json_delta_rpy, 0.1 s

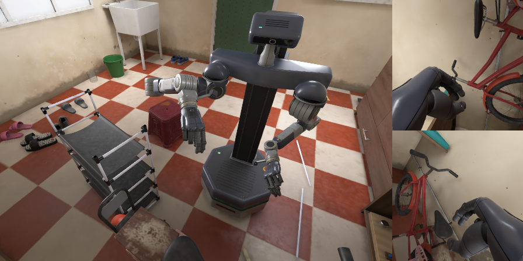R 480 -120 884, 30 17 -94, 72 60 34, 34, tips 15 23 124, 24 72 125, 6 72 125, -10 40 66, -22 39 60. L 340 217 603, 64 64 -43, -76 40 -52, 7, tips 15 -36 125, 23 -58 126, 6 -58 125, -10 -40 66, -22 -39 59. Base. Camera 917 73 1392, -68 -31 -67, -43 90 1

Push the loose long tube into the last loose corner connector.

{"right": {"grip": 0.36}, "base": {"forward": -15.4, "left": 9.9, "turn_left": 3.5}}
